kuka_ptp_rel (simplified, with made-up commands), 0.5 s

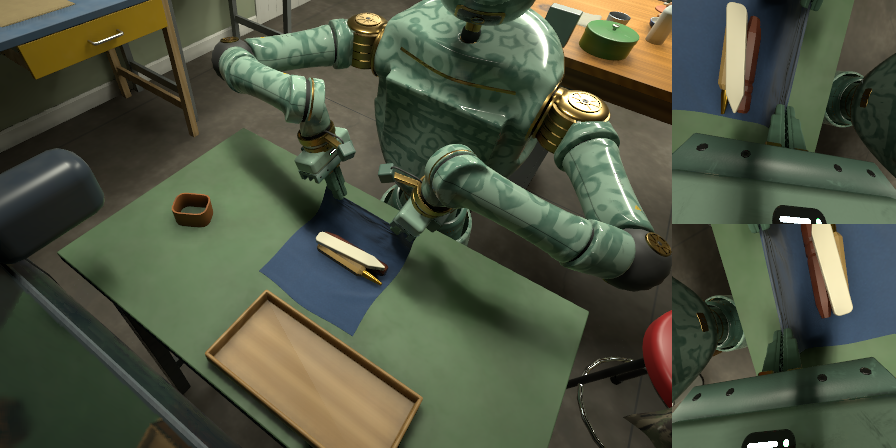R joints 102 38 -76 116 -107 101 -41, 442 -71 923, -13 35 -93, 99 -1 -14, 2. L joints 100 38 -74 115 -109 103 -42, 444 72 923, -13 -34 -93, -99 -1 14, 2. Torso joints 188. Base. Camera 935 235 1505, -55 -34 -76, -59 80 7

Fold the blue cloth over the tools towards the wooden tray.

R: PTP_REL {A1 4.63, A2 -12.15, A3 -7.88, A4 -36.96, A5 8.20, A6 14.36, A7 -26.39}
R: GRIP(0.0)
L: PTP_REL {A1 5.39, A2 -12.35, A3 -8.55, A4 -37.94, A5 8.21, A6 13.93, A7 -27.14}
L: GRIP(0.0)
